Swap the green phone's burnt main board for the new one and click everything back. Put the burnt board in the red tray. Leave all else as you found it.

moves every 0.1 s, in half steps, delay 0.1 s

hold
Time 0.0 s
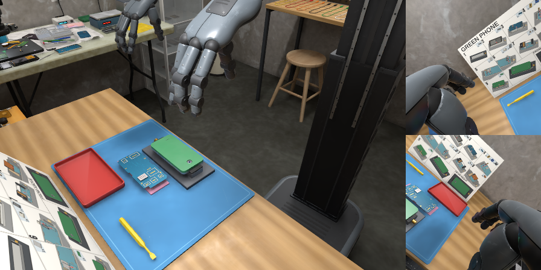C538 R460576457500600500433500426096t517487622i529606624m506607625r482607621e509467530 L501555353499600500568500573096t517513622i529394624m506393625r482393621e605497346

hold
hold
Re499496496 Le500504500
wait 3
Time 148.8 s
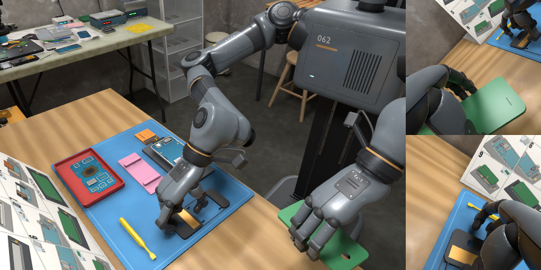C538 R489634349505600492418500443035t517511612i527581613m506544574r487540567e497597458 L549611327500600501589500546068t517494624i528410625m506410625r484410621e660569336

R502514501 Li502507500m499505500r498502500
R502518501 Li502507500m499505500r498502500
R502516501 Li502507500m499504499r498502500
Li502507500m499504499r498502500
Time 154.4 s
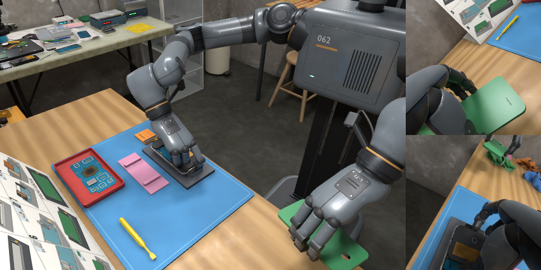C538 R489630392510599508555501417032t516514610i527580612m506545563r486543557e491586492 L549611327500600501589500546068t517494624i528410625m506410624r484410621e660569336

R502486501 Li502507500m498504500r498501500
R500488500t500499501m500500502r500499501 Li502507500m498505499r498501500
Ri500501500m500499506r500499505 Li502507501m498505500r498501500
Rm500498507r500499505 Li502507501m498504500r498501500
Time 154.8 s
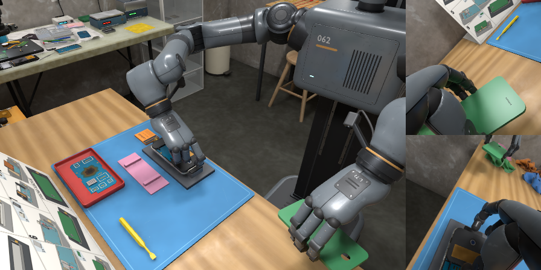C538 R489628392510599508555501417033t516513612i527580613m506545565r486543558e491586492 L549611327500600501589500546068t517494624i528410625m506410624r484410621e660569336

Rt501499500m500499507r500499505 Li502507500m499504500r498501500
R499500502500504500500t501502496i500497496m500500506r500498506 Li502507500m498505500r498502500
R491494511499514502500t501502500i500497500r500499504 Li502507501m498505500r498502500
R478492524501528503500t500506499i499494499m500501500r500499500 Li502507501m498505500r498502500
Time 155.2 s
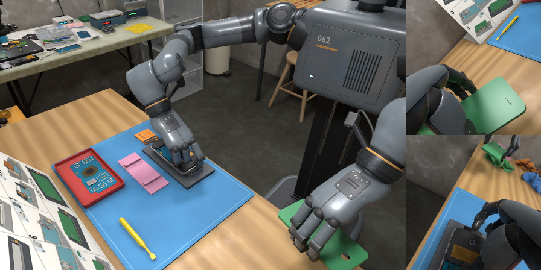C538 R489628392510599508553501415031t517513610i527579611m506543574r487540565e491585494 L549611327500600501589500546068t517494624i528410625m506410625r484410621e660569336

R463492543501552505500t500501500i500499500m500500501r500500501e512462573 Li502507501m498505500r498502500
R452496557500572507500t500504498i500496497m500500499r500500499e522442595 Li502507500m498505500r498502500
R445498567499582506500t501507498i500493497m500500497r500500497e533432600 Li502507500m498504500r498502500
R443500568500584504500t501509498i500491497m500500497r500500497e539424587 Li502507500m498504500r498502500
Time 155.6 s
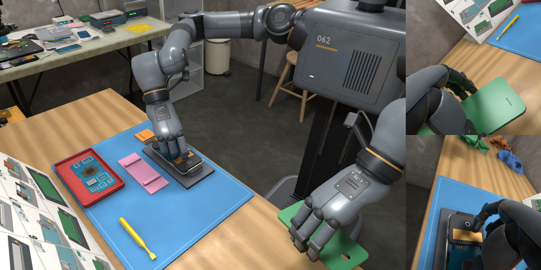C538 R480626402509600504514503401025t517517610i526574610m506544574r487540565e495574512 L549611328500600501589500546068t517494624i527410625m506410625r484410621e660569336

R440500569501586503500t500496499i501505500m500500502r500500502 Li502507500m498504499r498502500
R441502567501586503500 Li502507500m498505499r498502500
R441500567499588502500 Li502507500m498504499r498502500
R443504564497584501500 Li502507500m498504500r498502500
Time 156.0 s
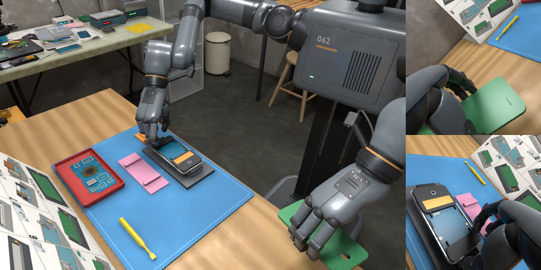C538 R467626416508600499452502412027t518517608i527577609m506544574r487540566e503558524 L549611327500600501589500546068t517494624i528410625m506410624r484410621e660569336

R451518554498570499500 Li502507500m498504500r498502500
R463530543498554499500 Li502507500m498504500r498502500
R479536523500530500500 Li502507501m498505500r498502500
R493532508 Li501507501m498505500r498502500
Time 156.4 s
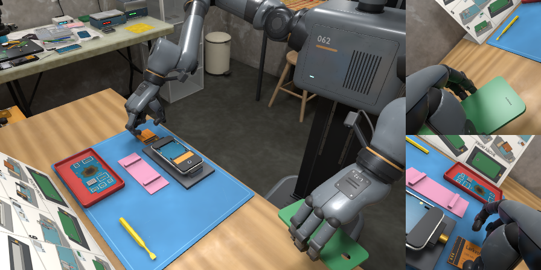C538 R458630426507600494419502441029t518515608i527578609m506544575r487540566e506555525 L549611327500600501589500546068t517494624i528410624m506410624r484410621e660569336

R500518500500502500500 Li501507501m498504500r498502500
Li502507500m498504500r498502500
Li502507500m498504500r498502500
Li502507501m498505500r498502500
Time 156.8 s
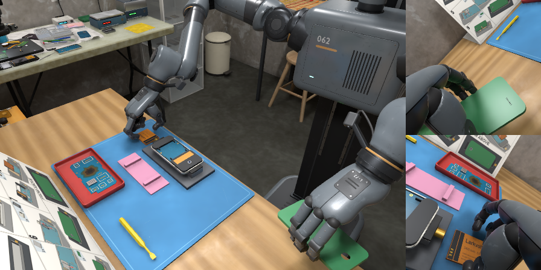C538 R458634427506600493417502445029t518515608i527578609m506544575r487540566e505558525 L549611327500600501589500546068t517494624i528410625m506410625r484410621e660569336

R500502500 Li502507501m498505500r498502500
R500508500 Li502507501m498505500r498502500
R502516501 Li502507500m498504500r498502500
R502518501500498500500 Li502507500m498504500r498502500
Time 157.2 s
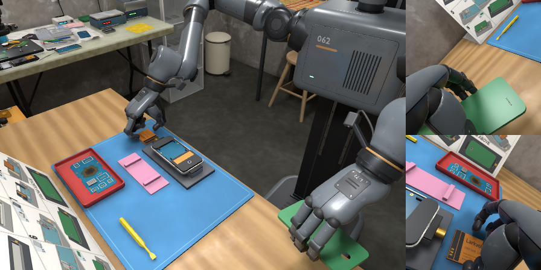C538 R458635427507600494417502445029t518515608i527578609m506544575r487540566e504559525 L549611327500600501589500546068t517494624i528410625m506410625r484410621e660569336

R499514502 Li502507500m498504500r498502500
R500508500 Li502507500m498505499r498502500
Li502507500m498505499r498502500
R500500500 Li502507500m498504499r498502500
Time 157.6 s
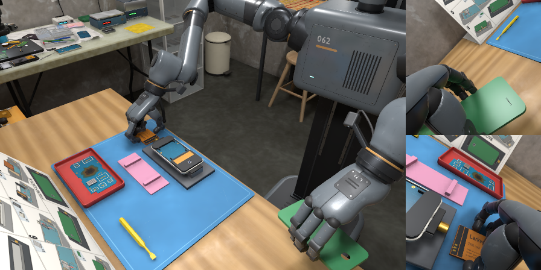C538 R458638427507600494417502444029t518515608i527578609m506544575r487540566e504560525 L549611328500600501589500546068t517494624i527410625m506410624r484410621e660569336

Li502507500m498504500r498502500
Rt500504499i500497500 Li502507500m498504500r498502500
Rt500505499i500495500 Li502507500m498504500r498502500
Rt500505499 Li502507501m498505500r498502500
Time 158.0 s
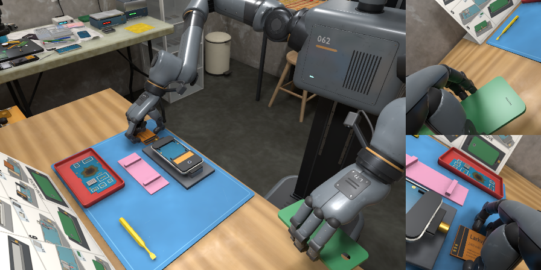C538 R458638427507600494417502444027t518517608i527577609m506544575r487540566e504560525 L549611327500600501589500546068t517494624i528410624m506410624r484410621e660569336

Rt500502499i500498499 Li502507501m498505500r498502500
Rt500503500i500497499m500500498r500500498 Li501507501m498504500r498502500
Rt500504500i499496499m500500497r500500497 Li502507500m498504500r498502500
Rm500500497 Li502507500m498504500r498502500
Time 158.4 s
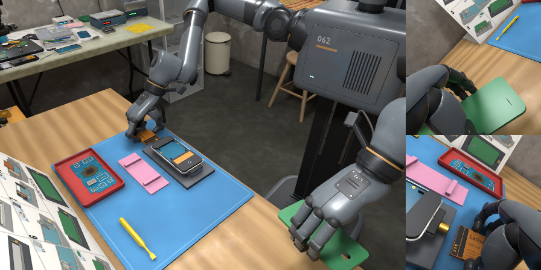C538 R458638427507600494417502444026t517517607i527576609m506544574r487540566e504560525 L549611327500600501589500546068t517494624i528410625m506410624r484410621e660569336

Rm500500498r500500498 Li502507500m498505500r498502501
Rm500500498 Li502507501m498505500r498502501
Li502507501m498504500r498502500
R500500500 Li502507501m498504500r498501500
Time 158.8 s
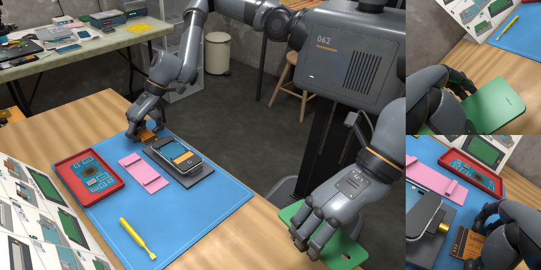C538 R458637427507600494417502444025t517518608i527575609m506544571r487540563e504560525 L549611327500600501589500546068t517494624i528410625m506410625r484410621e660569336

R500498500 Li502507500m498505500r498501500
Li502507500m498505500r498501500
R500498500 Li502507500m498505500r498501500
R500494500t501505499i500495499r500501499 Li502507500m498504499r498501500
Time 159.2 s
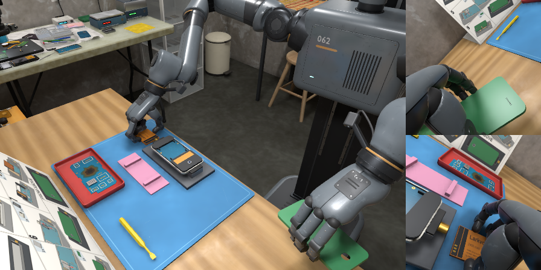C538 R458637427507600494417502444025t517518608i527575609m506544570r487540563e504560525 L549611327500600501589500546068t517494624i528410625m506410625r484410621e660569336

R500484500 Li502507500m498504499r498501500
R501464498t501507498i499494498m500500498r500501498 Li502507500m498504499r498501500
R507450492i499493498 Li502507500m498505500r498502500
R526452472t501508498m500500498r500500498 Li502507500m498505500r498502500
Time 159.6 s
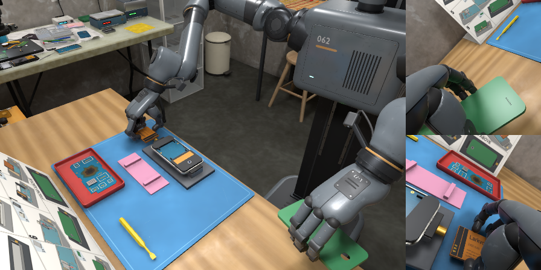C538 R458634427507600493417502444025t517518608i527575609m506544570r487541561e505557525 L549611327500600501589500546068t517494624i528410625m506410624r484410621e660569336

R548464447i499492497m500500498 Li502507500m498505500r498502500
R562482432t501509498i499491497 Li501507501m498504500r498502500
R566494425 Li501507501m498504500r498502500
R564500429502502501500t501511497i499490496m500501498r500501498 Li501507501m498504500r498502500
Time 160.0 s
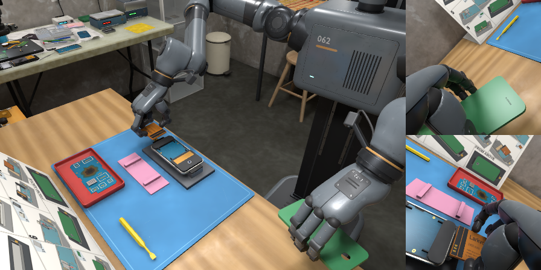C538 R468626415507600494417502444025t517518608i527575609m506544567r487541560e500567521 L549611328500600500589500546068t517494624i528410625m506410624r484410621e660569336

R556502438 Li501507501m498505500r498502500
R540506457t502512497i499488496m500501498r500501498 Li501507500m498505500r498502500
R523510474 Li502507500m498505500r498502500
Li502507500m498504500r498502500
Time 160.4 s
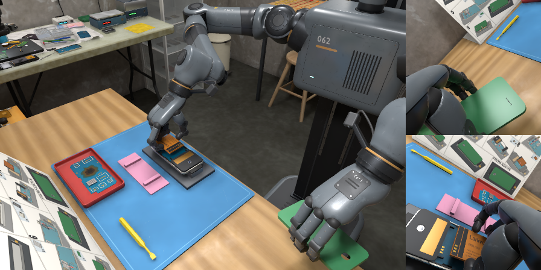C538 R479627404506600494417502445025t517518608i527575609m506545565r486543557e495579512 L549611327500600501589500546068t517494624i527410625m506410625r484410621e660569336

R503502499 Li502507501m498504500r498502500
Li502507501m498504500r498502500
Li501507500m498505499r498502500
R500500500 Li502507500m498505500r498502500
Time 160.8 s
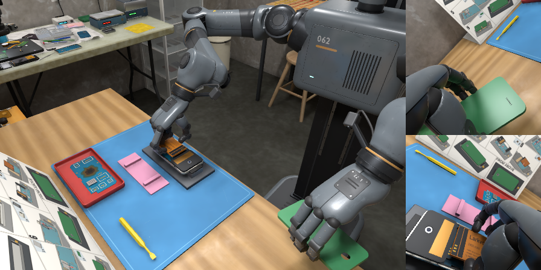C538 R480627403506600494417502445025t517518608i527575609m506545564r486543557e495580512 L549611328500600500589500546068t517494624i528410625m506410625r484410621e660569336

R500506500499502497500e499496497 Li502507500m498504500r498502500
R502510501501504494500 Li502507500m498504500r498502500
R502510501 Li502507501m498504500r498502500
R502510501 Li502507501m498505500r498502500
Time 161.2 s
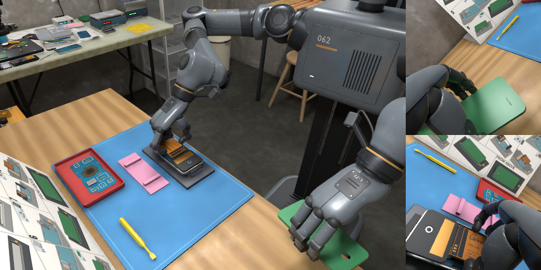C538 R480628403508600494416504446025t517518608i527575609m506545564r486543557e495579511 L549611327500600500589500546068t517494624i528410625m506410625r484410621e660569336

R500510500 Li501507501m498505500r498502500
R502508501 Li502507500m498505500r498502500
R502508501 Li502507500m498504500r498502500
Li502507500m498504500r498502500
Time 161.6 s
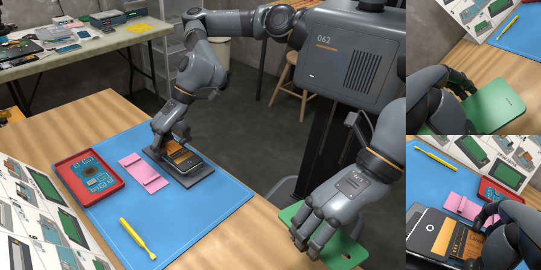C538 R480630403508599494416504446025t517518608i527575609m506545564r486543557e495580511 L549611328500600501589500546068t517494624i527410625m506410625r484410621e660569336

Li502507500m498504499r498502500
Li502507500m498505499r498502500
Rt502509498i499492498m500500499 L497500505t501483499i501509500m498506499r498502500
R502504501t501503500i500497500m500500499 L483500520499498502500t501474497i501514500m499508499r498504500
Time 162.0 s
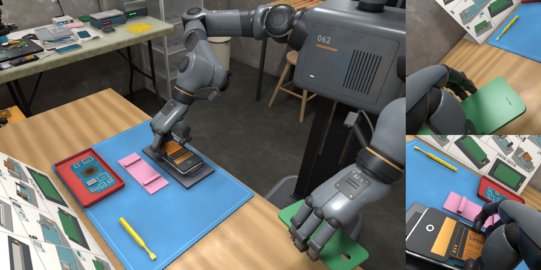C538 R480630403508600494416503446025t517518608i527575609m506545564r486543557e495580511 L549611328500600501589500546067t517494624i527410625m506410624r484410621e660569336

R502502501t500499500i500501500m500500501 L466502538499496502500t502472497i501515500m499509500r498504500
Rt500498500m500500501 L447504557500494500500i501515500m499509500r498504500
R502496501t500497500i500502500 L433504572502492501500i501516500m499509499r498504500
R502480501t500497500i500502500 L425504581501492503500t502472496i501515500m499509499r498504500
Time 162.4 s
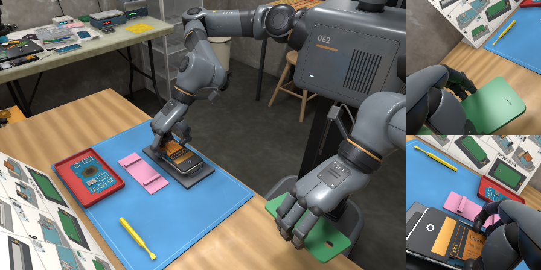C538 R480630403508600494416504446026t517518608i527576609m506545565r486543557e495580511 L543612335499600501588500548067t517493624i527410625m506410625r484410621e653570335

R498460503 L424506583501492503500i501515500m499509499r498504500
R490438513m500499504r500498504 L423506585501492503500i501515500m499509499r498504501
R476428528501500503500m500500506r500498506 L424506583501492503500i501515500m499509499r498504501
R459436548502500504500m500500506r500498507 L423504585500492504500i501516500m499509499r498504500
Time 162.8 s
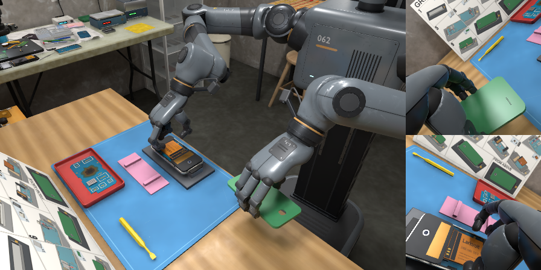C538 R478620405508600495416504446030t517515608i527578609m506544567r487541559e496573514 L524613355498600502584501554066t517493623i527410625m506410625r484410621e627573335

R448454567502498504500m500500505r500499505 L426504584500494504500i501516500m499509499r498503500
R439468578502498504500m500499504r500500503 L425506586501494503500i501516500m499509499r498503500
R435476580504498505500m500499503r500500502 L426506584502492504500i501516500m499509500r498504500e404508547
R433478581504498505500 L424506583502492504500i501516500m499509500r498504500e410508553
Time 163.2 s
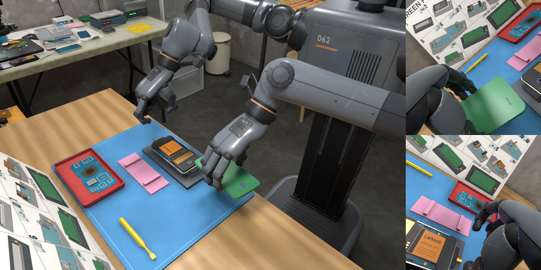C538 R468612417505600496416502446030t517515608i527578609m506544573r487540565e503557523 L510614371496600502582502558066t517493623i527410625m506410625r484410621e611573341

R434480579504500505500e561402511 L425506581502492504500i501516500m499509499r498504500e412502561
R437480577504500505500e550432507 L427508582501494503500i501516500m499509499r498504500e417498569
R444484569502500504500 L428514580501494503500i501516500m499509499r498504500e422500575
R458490550501500503500 L435524573501494503500i501516500m499509499r498504500e435502573
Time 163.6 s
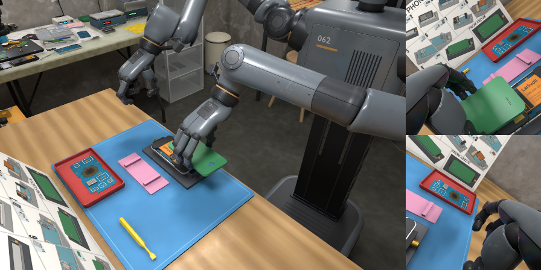C538 R454607434502600499417501445029t517515608i527578609m506543574r487540567e515537526 L493616388495600503578502563066t517493623i527410625m506410625r484410621e591573354

R474492531501500503500 L445530560502494504500i501516500m499509499r498504500e452512564
R489494514 L467534536i501516500m499509499r498504500e474514540
L486532515i501516500m499509499r498504500
L496518502i501516500m499509499r498504500
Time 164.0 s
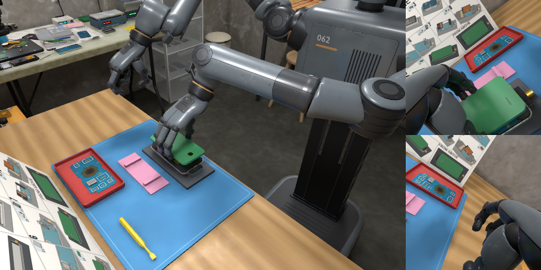C538 R447606442500600500417500445029t517515608i527578609m506543574r487540567e519533526 L482622401494600504575502566066t517493623i527410625m506410625r484410621e580575367

Li501516500m499509499r498504500
Li501516500m499509499r498504500
Li501516500m499509499r498504500
L501500498i501516500m499509499r498504500
L501508498501500498500i501516500m499509499r498504500
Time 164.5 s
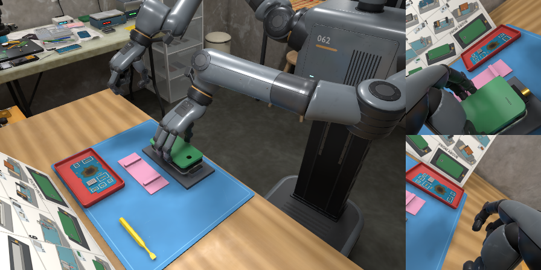C538 R447606442500600500417500445029t517515608i527578609m506543574r487540567e519533526 L481624402493600504575503566066t517493623i527410625m506410625r484410621e580576368

R500500500 L501514498499500497500i501516500m499509499r498504500
L501516498499500497500i501516500m499509499r498504500
L501512498i501516500m499509499r498504500
L500510500i501516500m499509499r498504500
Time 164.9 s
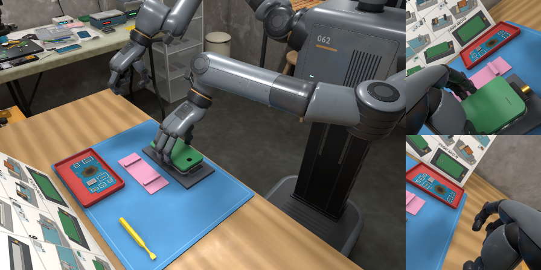C538 R447606442500600500417500445029t517515608i527578609m506543574r487540567e519533526 L481627401494600504575502566066t517493623i527410625m506410625r484410621e580577368

L500510500i501516500m499509499r498504500
Li501516500m499509499r498504500
Li501515500m499509499r498504500
Li501515500m499509499r498504500
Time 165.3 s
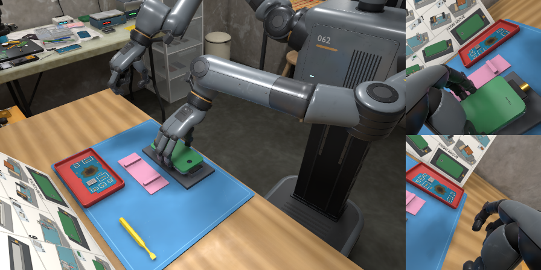C538 R447606442500600500417500445029t517515608i527578609m506543574r487540567e519533526 L481628401494600504575502566068t517494623i528410625m506410625r484410621e580577368

Li501515500m499509499r498504500
Lt501480498i501511500m499506499r498502500
L501502498t500494500i500503500m500502500r499501500
L501500498t500501500i500499500m500499500r500499500
L500498500t500501500i500499500m500499500r500499500
L500494500t500501500i500498500m500498500r500498500
L500486500t500501500i500498500m500497500r500497500
L501472498t500507500i501494500m500494500r499494500
L504452498t500512500i501492501m500489500r499491500
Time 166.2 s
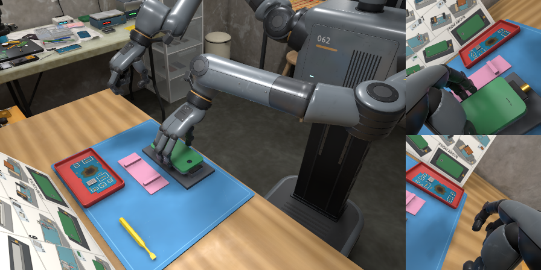C538 R447606442500600500417500445029t517515608i527578609m506543574r487540567e519533526 L481626401494600504575502566073t517497623i528407625m506407625r483407621e580576368

L509434494t500510500r499492500
L522430478i500497500m500497500r500496500e517474473
L539434463499500497500e528478458
L554450446498498496500i500499499e540484445
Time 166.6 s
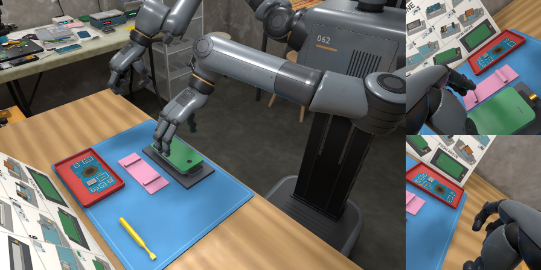C538 R447606442500600500417500445029t517515608i527578609m506543574r487540567e519533526 L484614399494600504575502566093t517508623i528400625m506398625r483399621e581571365

L562462437498498496500e550488441
L566472433498498496500e557492441
L570480430498498496500e561494441
L570480430499498495500e564496448
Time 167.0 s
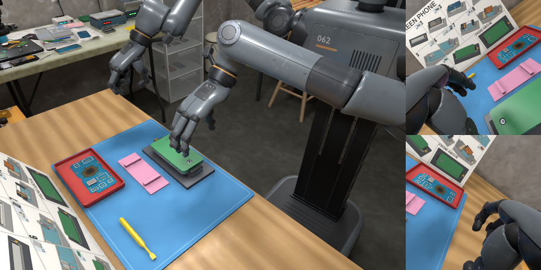C538 R447606442500600500417500445029t517515608i527578609m506543574r487540567e519533526 L498605385496600502575502567093t517508623i529399625m506399625r483399621e595568350

L569480432499498495500
L566482437498498496500
L556484445498498496500
L540490461
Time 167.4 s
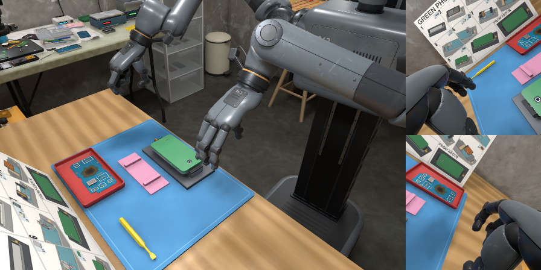C538 R447606442500600500417500445029t517515608i527578609m506543574r487540567e519533526 L513601371498600500574501568093t517508623i529399624m506399625r483399621e609567341

L524494475
L512498488
L502498497
hold
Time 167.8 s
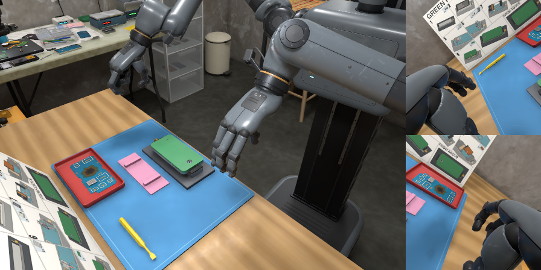C538 R447606442500600500417500445029t517515608i527578609m506543574r487540567e519533526 L517600366499600500573500568093t517508623i529399624m506399625r483399621e613566339

hold
hold
hold
hold
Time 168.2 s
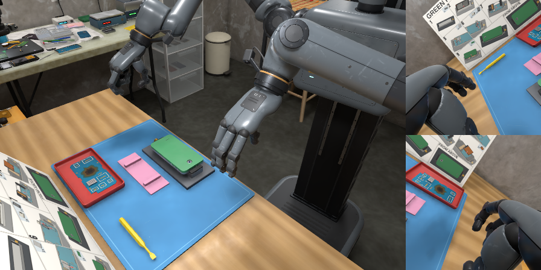C538 R447606442500600500417500445029t517515608i527578609m506543574r487540567e519533527 L517599366500600500573500568093t517508623i529399624m506399625r483399621e613566339

hold
hold
hold
hold
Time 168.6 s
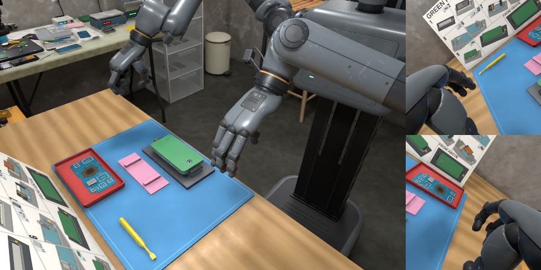C538 R447606442500600500417500445029t517515608i527578609m506543574r487540567e519533527 L517599366500600500573500568093t517508623i529399624m506399625r483399621e613566339

hold
hold
hold
hold
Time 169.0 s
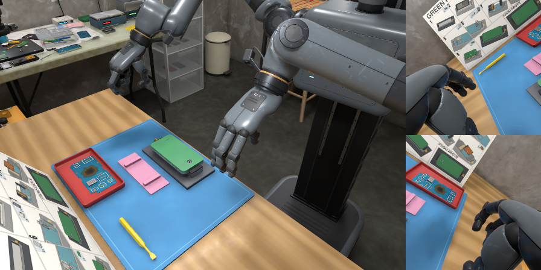C538 R447606442500600500417500445029t517515608i527578609m506543574r487540567e519533527 L517599366500600500573500568093t517508623i529399624m506399625r483399621e613566339

done
